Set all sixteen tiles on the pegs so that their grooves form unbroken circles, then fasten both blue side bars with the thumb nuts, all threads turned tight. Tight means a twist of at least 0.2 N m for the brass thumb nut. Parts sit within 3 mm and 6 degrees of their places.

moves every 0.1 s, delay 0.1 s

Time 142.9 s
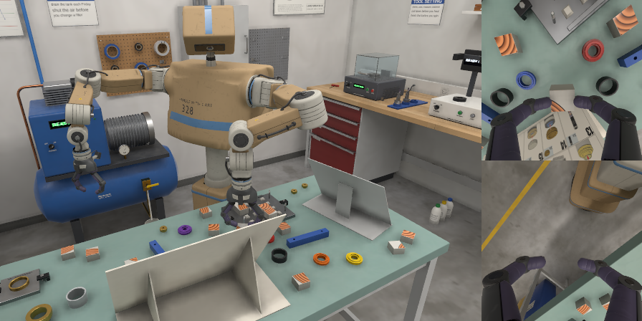C524 R359655533500600500595500468045t500469630i500531631e355562582 L502655477500600500599500488031t500525631i500478631e549562485

hold
R500499502 L501499500
hold
R500499502
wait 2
B501499502
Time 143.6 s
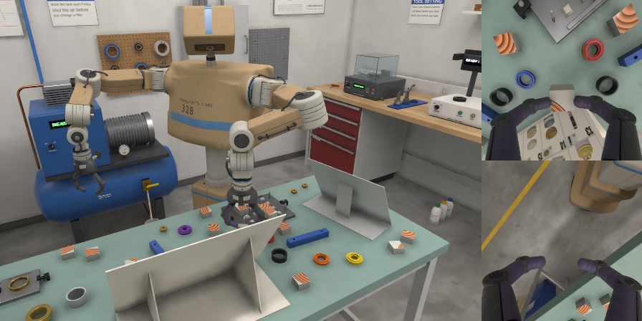C524 R359655533500600500595500468045t500469630i500531631e355562583 L502655476500600500599500488031t500525631i500478631e549562485

B502497508
B504495517
B507492527
B509488537
B511485545
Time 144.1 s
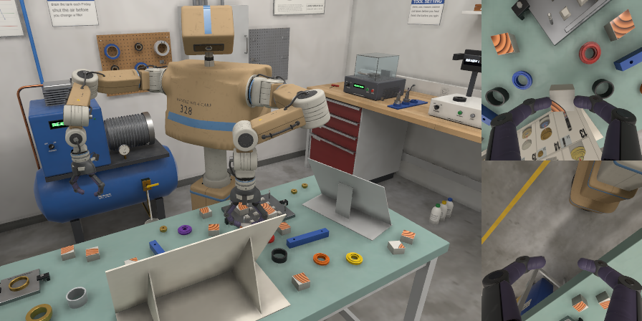C524 R360655524500600500597500476045t500469630i500531631e352562573 L507655478500600500600500496031t500525631i500478631e553562491

B514483553
B516482560
B517480566
B518478571
B520477575
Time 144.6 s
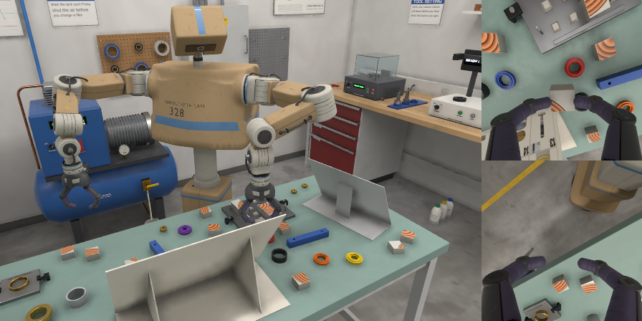C524 R365655500500600500600500496045t500469630i500531631e348562542 L518655485500600500599500516031t500525631i500478631e562562509

B521476580
B521475581
B522474583
B522475581
B522475581
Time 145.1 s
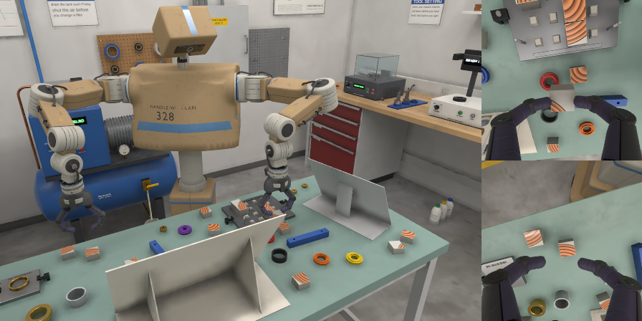C524 R382655467500600500597500526045t500469630i500531631e353562503 L533655499500600500589500545031t500525631i500478631e567562535

B520476578
B519477575
B518479570
B517480565
B515482558
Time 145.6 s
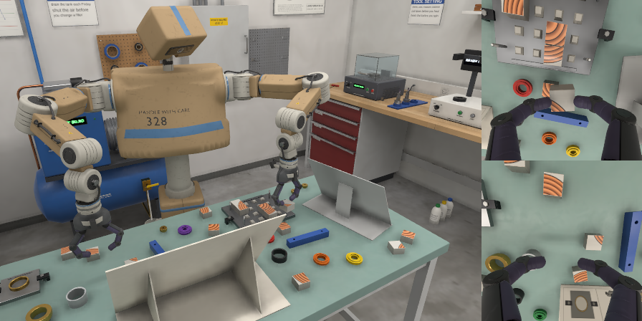C524 R405655443500600500586500551045t500469630i500531631e367562470 L542655515500600500574500568031t500525631i500478631e565562558

B513484551
B511487542
B509489534
B506492525
B503495515
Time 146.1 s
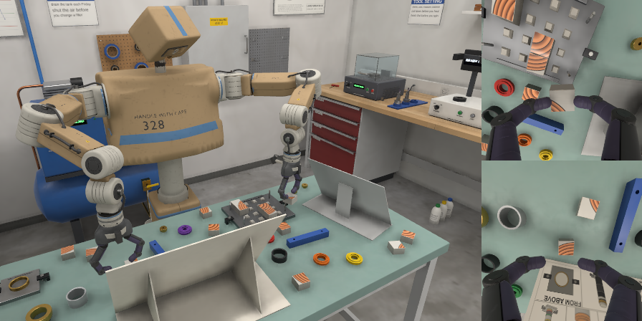C524 R422655432500600500576500565045t500469630i500531631e379562454 L545655525500600500562500579031t500525631i500478631e562562571

hold
hold
hold
hold
hold
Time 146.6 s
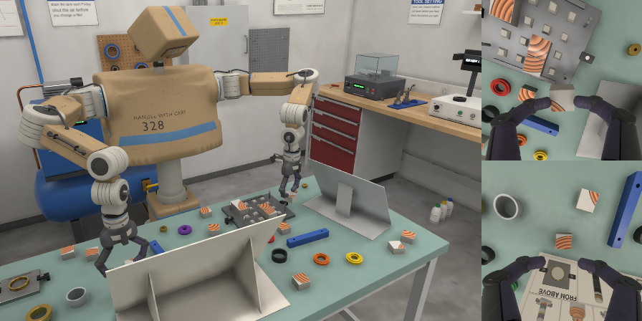C524 R424655431500600500575500566045t500469630i500531631e379562453 L545655526500600500560500580031t500525631i500478631e561562572

hold
hold
hold
R499512504
R499525507
R499530506500501500500
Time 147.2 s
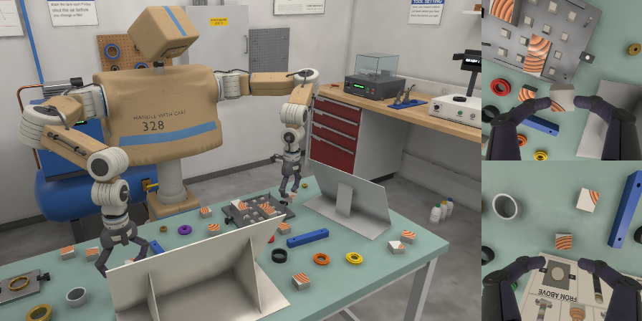C524 R424659432500600500575500566045t500469630i500531631e380565453 L545655526500600500560500580031t500525631i500478631e561562572

R499527504
R499521503
R499516502
R499511501
R498508501
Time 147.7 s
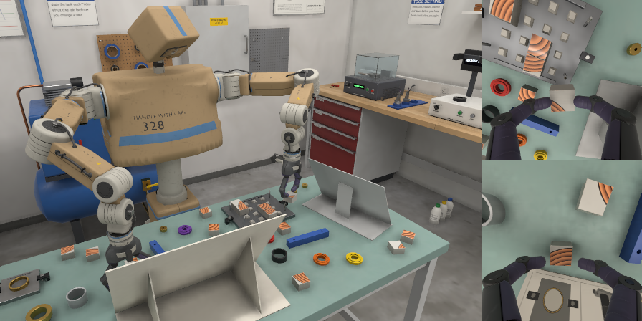C524 R424671433500600501576500565045t500469630i500531631e382573453 L545655526500600500560500580031t500525631i500478631e561562572

R499506501
R499505501
hold
hold
hold
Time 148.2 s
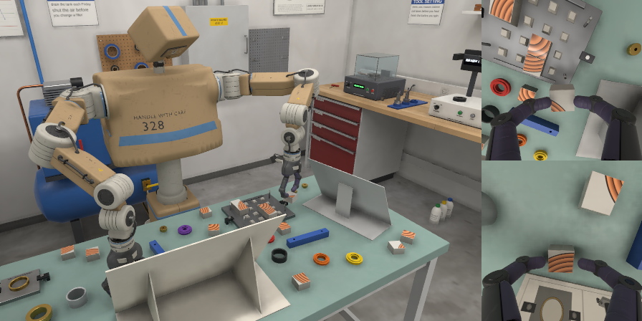C524 R424674433500600500576500565045t500469630i500531631e383575454 L545655526500600500560500580031t500525631i500478631e561562572

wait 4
R499498501
hold
hold
hold
Rt500503500i500495500
hold
Rt500506500i500495500
Rt500506500i500495500
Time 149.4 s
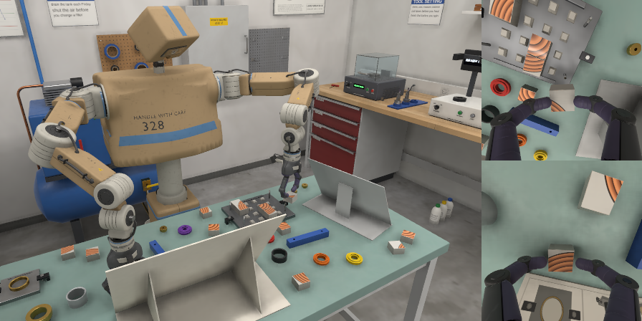C524 R424674433500600500576500565037t500472630i500526631e383575454 L545655526500600500560500580031t500525631i500478631e561562572

Ri500495500
Rt500498500i500495500
R499499501t500500499i500497499
Rt500502498i500495497
R499496501i500497498 L493498497500506500500
R499490501t500504499i500495499 L482498489500516500500
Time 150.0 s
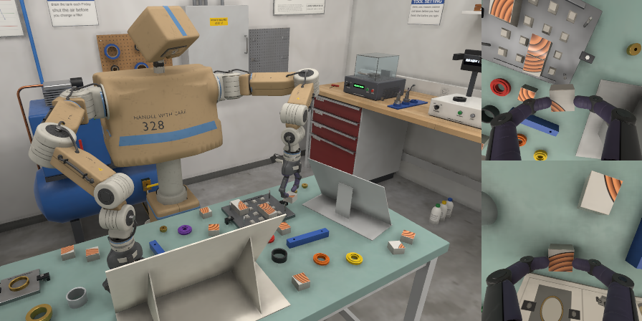C524 R424674433500600500576500565031t500474630i500523630e383574454 L544655526500600500563500578031t500525631i500478631e561562571

R499480501t500505499i500495499 L469498481500528500500
R498471502i500494498 L460498474500537500500
R503464512500501500500t500506498i500492497 L454498470500543500500
R511464531500503500500i500490496e501478501 L452498469499545500500e470495454
R518471547500504500500t500507497e508482502 L452498470499545500500
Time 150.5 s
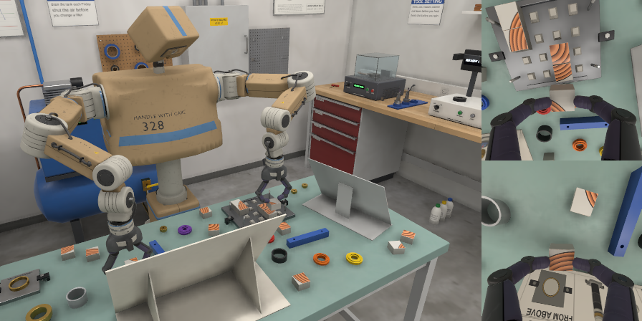C524 R427659439501600500577500564031t500475630i500523631e380565453 L524655511500600500598500521031t500525631i500478631e551561551

R522482557500505501500i500489495e517491503 L452498469499546500500
R524493559501505501500e526494505 L453498469499545500500
R525497562501505500500e534497509 L452498469500545500500
R524498562501505500500e535500510 L454498470500543500500
R524499562501505500500e542497516 L456498472499542500500
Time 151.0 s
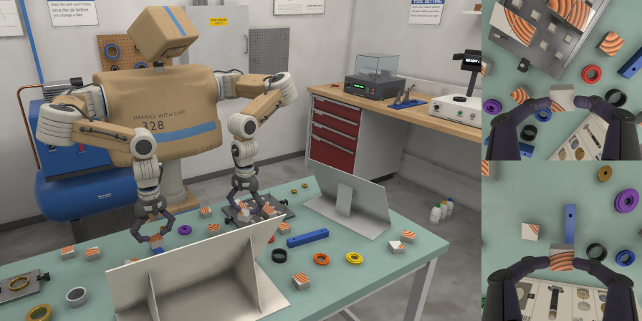C524 R439655470500600499583500556031t500475630i500523631e393562457 L499655494500600501581500441031t500525631i500478631e528559530

R523499560501505500500e542497519 L464498477499535500500
R523498558501505500500e540501520 L472498482499527501500
R520498549501505500500e533505519 L484499490499517501500
R516498538500504500500e527502518 L493498496499508500500
R509499526e519498515
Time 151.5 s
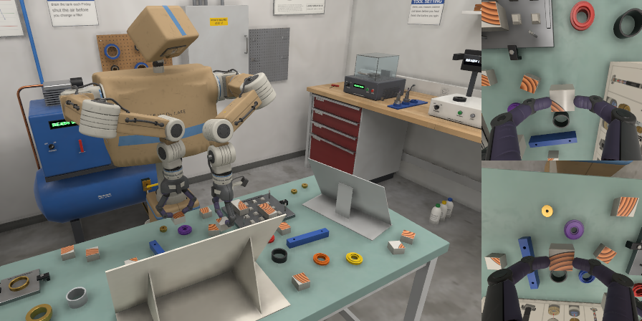C524 R449655498500600499587501549031t500475630i500523631e414562468 L486655485500600500548500412031t500525631i500478631e514558524

R504498511
R500499503
hold
hold
L499498501
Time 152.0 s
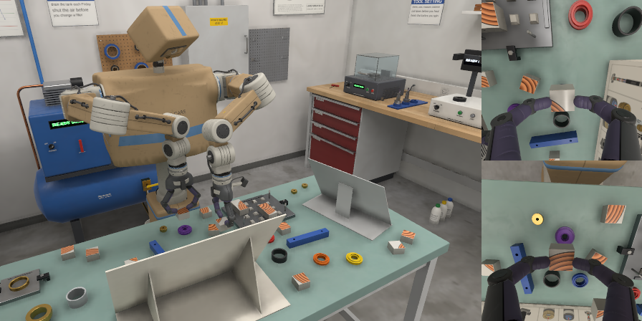C524 R450655500500600500587500549031t500475630i500523631e416561470 L486655485500600500548500412031t500525631i500478631e514558524

hold
B499506500
B497517500
R502498502500500500500 B496528500
R503498504 B494538500
B492547500
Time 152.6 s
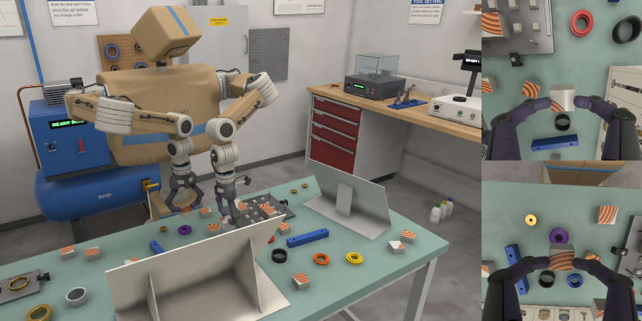C524 R459655507500600500587500549031t500475630i500523631e425561477 L495655491500600500548500412031t500525631i500478631e523558531

B491554500
B491558500
B491560499
B490560499
B491556500
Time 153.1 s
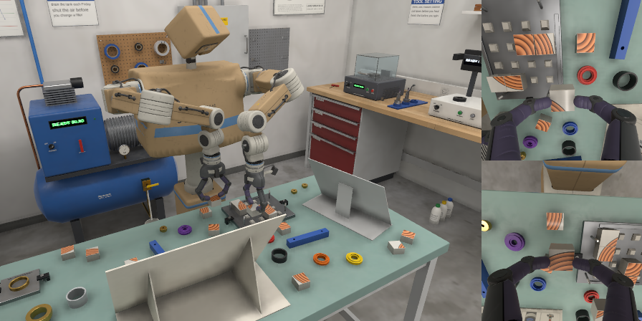C524 R481655524500600500587500548031t500475630i500523631e448561495 L517655509500600500548500412031t500525631i500478631e547558549

B492552500
B493543500
B494535500
B496523500
B498511500
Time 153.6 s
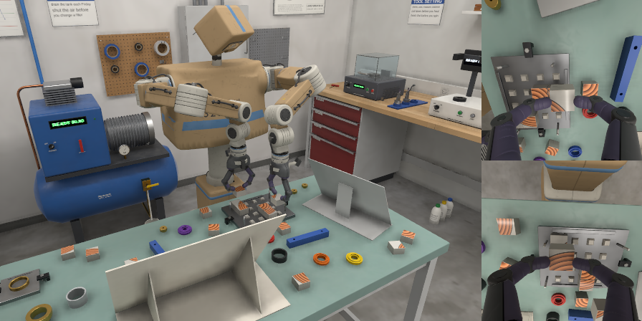C524 R501655539500600500587501548031t500475630i500523631e465561508 L537655524500600500548500412031t500525631i500478631e564558562

hold
hold
hold
hold
hold
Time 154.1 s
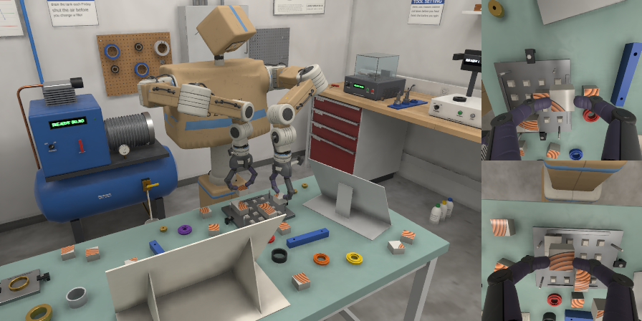C524 R501655540500600500587500548031t500475630i500523631e466561509 L537655524500600500548500412031t500525631i500478631e565558563

hold
hold
hold
hold
hold
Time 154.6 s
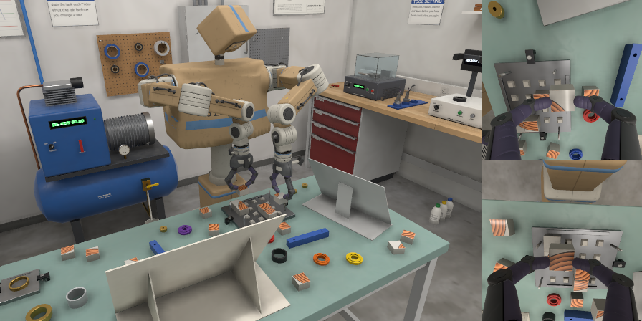C524 R501655540500600500587500548031t500475630i500523631e466561509 L537655524500600500548500412031t500525631i500478631e565558563

hold
Ri500488495
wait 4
L500498502
hold
L500499502
hold
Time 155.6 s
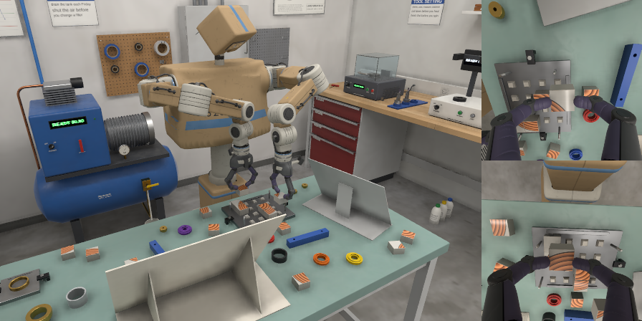C524 R501655540500600500587500548031t500475631i500523631e466561509 L537655524500600500548500412031t500525631i500478631e565558563

hold
L499506505
L499513508500499500500
L500515508
L500514507
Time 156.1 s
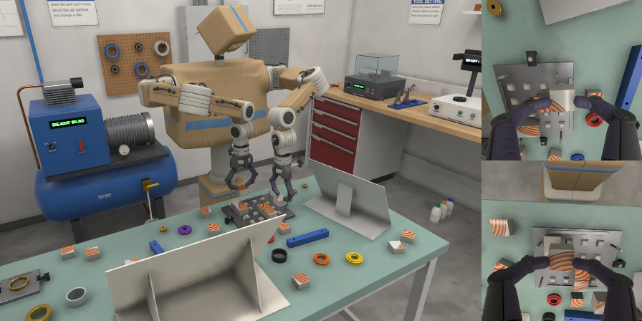C524 R501655540500600500587500548031t500475631i500523631e466561509 L537660527500600500549500413031t500525631i500478631e566561563

L499513504
L499513503
L499511501
L497509500
L497508500
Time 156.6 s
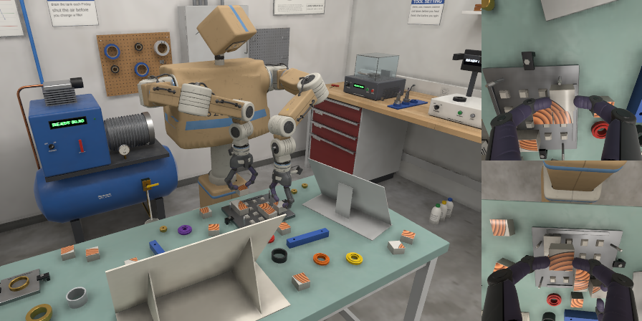C524 R501655540500600500588500548031t500475631i500523631e466561509 L537667527500600500549500413031t500525631i500478631e565566562

L498507500
L499505501
L500502501
hold
hold
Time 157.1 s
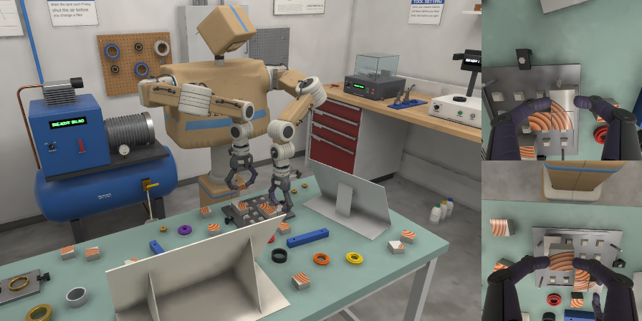C524 R501655540500600500587500548031t500475631i500523631e466561509 L537670527500600500549500413031t500525631i500478631e564569562

hold
Lt500496498i500506498
Lt500500499i500501500
Lt500502500i500498500
Lt500505500i500495500
Lt500507500i500491499
L499497501t500505500
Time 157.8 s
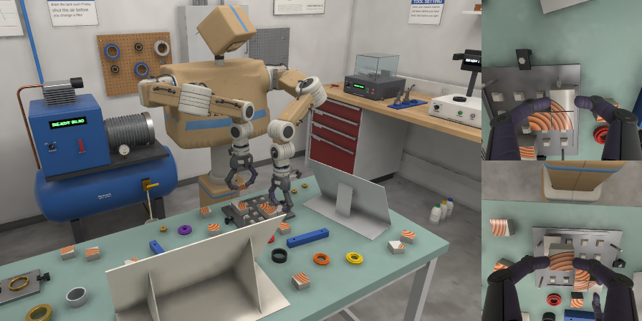C524 R501655540500600500587500548031t500475631i500523631e466561509 L537670527500600500549500413037t500528630i500475631e564568562

L499494501
L500489502
L500482502
L500475502t500499500
L502465506500501500500
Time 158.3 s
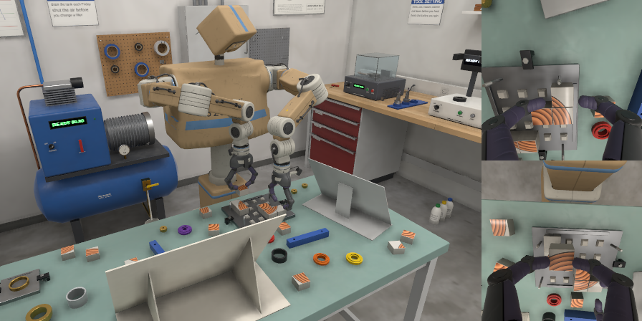C524 R501655540500600500587500548031t500475631i500523631e466561509 L537664527500600500549500413047t500532630i500469631e566564563

L505457511500502500500
L509457516501503500500
L512461520501504500500e519470515
L511469518501504500500e515475514
L508478514501503500500
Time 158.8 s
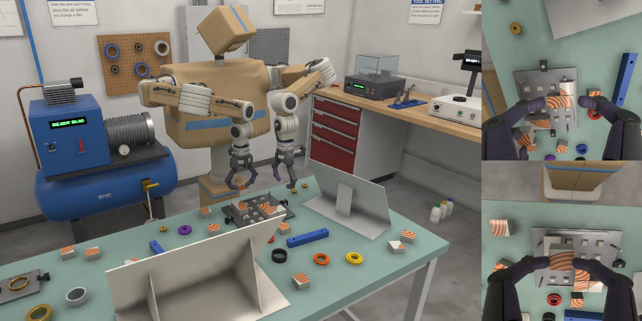C524 R501655540500600500587500548031t500475631i500523631e466561509 L541644534500600499544499410046t500531630i500468631e575548570

L504488508
hold
hold
L499499501
hold
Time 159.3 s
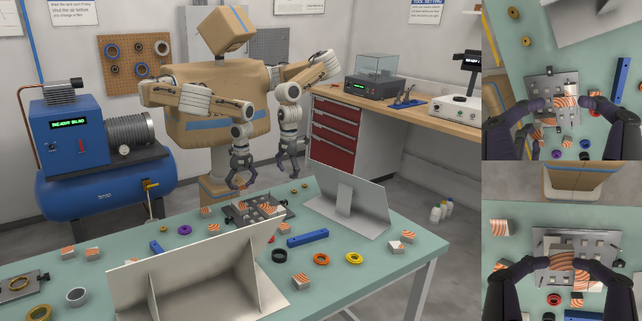C524 R501655540500600500588500548031t500475631i500523631e466561509 L543640537500600500543500410046t500531630i500468631e577546571

hold
hold
R506504506
R511510511
R510514510
R506515506
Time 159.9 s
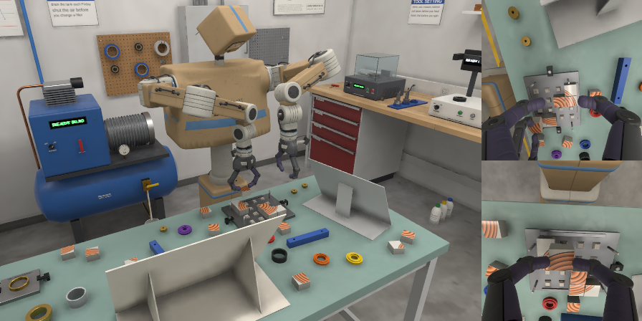C524 R505660543500600500588501548031t500475631i500523631e470564512 L543640537500600500543500410046t500531630i500468631e577546571

R501512503
R499507501500499499500
R499505500
R499507500
R497508500
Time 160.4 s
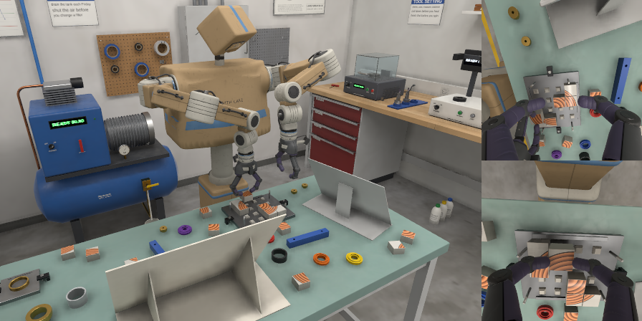C524 R505665543500600500587500549031t500475631i500523631e471568513 L543640537500600500543500410046t500531630i500468631e577546571

R497509500
R497508500
R498506500
R499504501
R499502501
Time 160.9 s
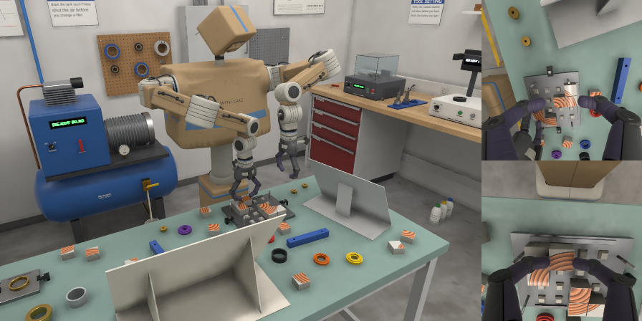C524 R505669543500600500587500549031t500475631i500523631e471572513 L543640537500600500543500410046t500531630i500468631e577546571

hold
hold
hold
Rt500504498i500494497 L510488497500501500500
R499498501t500499500i500499500 L523477492
Rt500498500i500502500 L535468488500501500500
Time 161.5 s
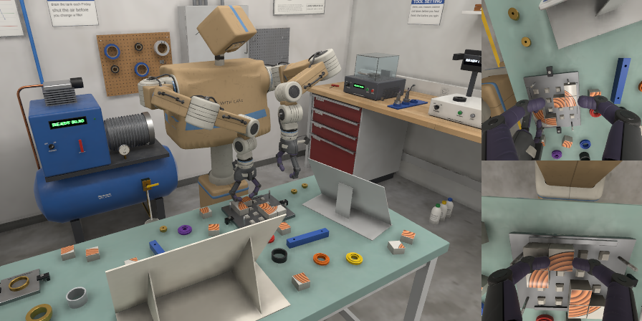C524 R505670543500600500587500549031t500475631i500523631e471572513 L546637536500600500542500409046t500531630i500468631e579543574

Rt500495500i500505500 L542463486500502500500
Rt500493500i500509500 L548461488
R499498501t500495500 L551464494500502500500
R499494501 L553475508500502499500
R499488501 L553488522500503499500
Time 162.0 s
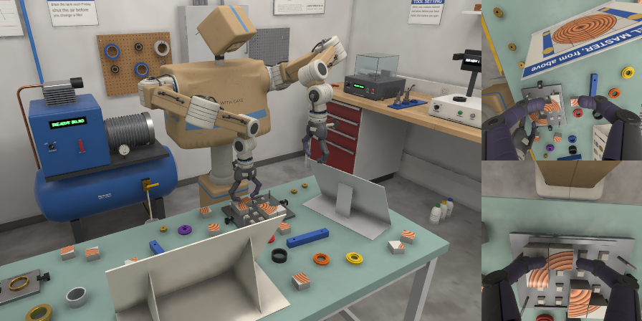C524 R505669543500600500587500549045t500468631i500530631e471571513 L571619531499600500539500408046t500531630i500468631e586534584

R499480501 L549502534500503499500e530498532
R499473501 L545511543500502499500e532503537
R499471500 L541516546500502499500e531508539
R498475500 L538517546500503500500
R498484500 L539517546
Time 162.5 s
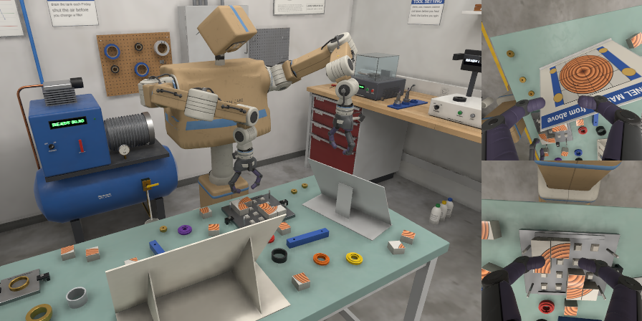C524 R505657543501600500587500549047t500468631i500531631e469563512 L597623551500600499535500406046t500531630i500468631e603536606

R498494500 L538517545501502499500
L538517545501503499500
L539518547500503499500
L539518547500502499500
L539517546500502499500e510525537
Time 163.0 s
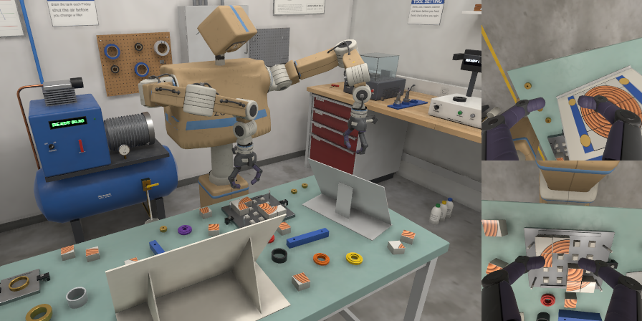C524 R505655543500600500587500549047t500468631i500532631e469562511 L618634576499600499530500405046t500531630i500468631e612546629

L539517545500502499500e507526533
L540517546501502499500e504524528
L540516545501503499500e502523524
L540517546e501522519
L539517546500502499500e500517513
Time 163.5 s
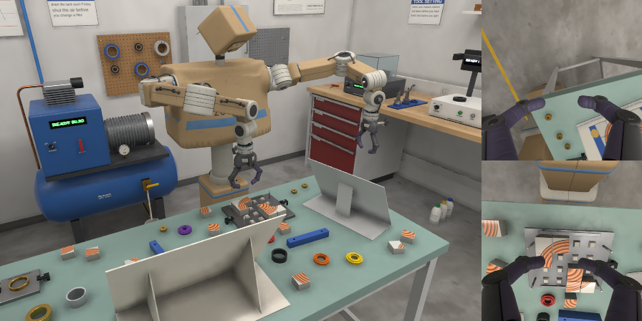C524 R505655543500600500587500549047t500468631i500532631e469562511 L640644601499600499525500403046t500531630i500468631e614559645

L540517546500503498500e500514506
L539515544e501512497
L536514541501502498500e503511489
L529510532e504511483
L521507523500502498500
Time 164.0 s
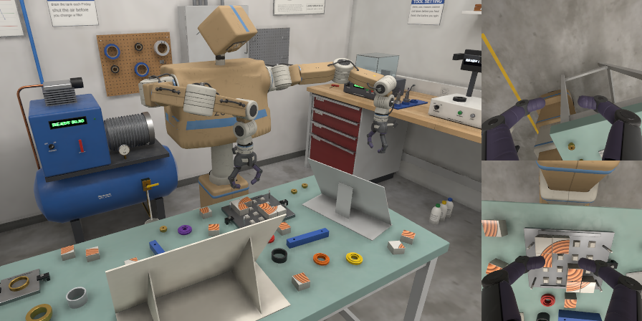C524 R505655543500600500587500549047t500468631i500532631e469562511 L660653625499600500522500402046t500531630i500468631e614566645

L511503512
hold
hold
hold
hold
